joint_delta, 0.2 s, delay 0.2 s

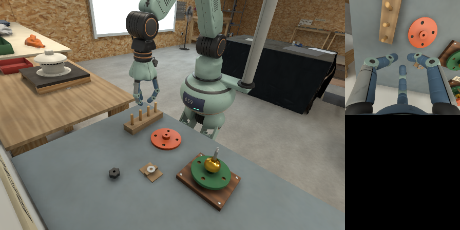R joints -1 19 108 0 47 -78, 448 14 986, -1 1 -100, 19 98 0, 25, tips 0 -20 147, 18 10 146, -18 11 147. Torso joints 284. Base. Camera 846 460 1312, -67 -51 -55, -65 76 9

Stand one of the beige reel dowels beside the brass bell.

R582554512512431432499t500500500i500500500m501500499 B500500500
